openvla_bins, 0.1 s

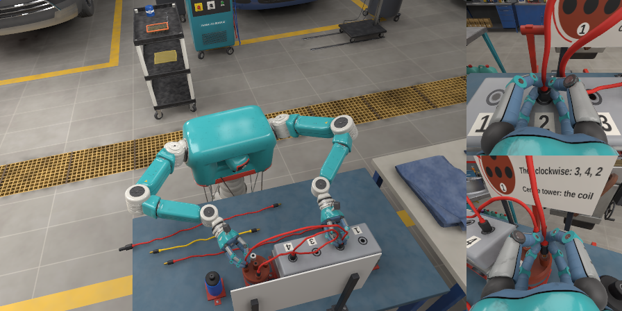R 41 366 1088, 61 65 -45, -58 76 31, 11, tips 0 -9 120, 10 0 121, 0 15 122, -14 0 122. L 386 307 1125, 22 85 -47, -69 -20 -69, 15, tips 0 9 120, 9 0 119, 0 -19 123, -19 0 123. Base. Camera 1213, -6 -69 -72

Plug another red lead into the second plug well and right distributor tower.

127 129 129 128 128 128 0 128 128 128 128 128 128 128 128 128 128 128 128 128 128 128 128 128 128 0 128 128 128 128 128 128 128 128 128 128 128 128 128 128 128
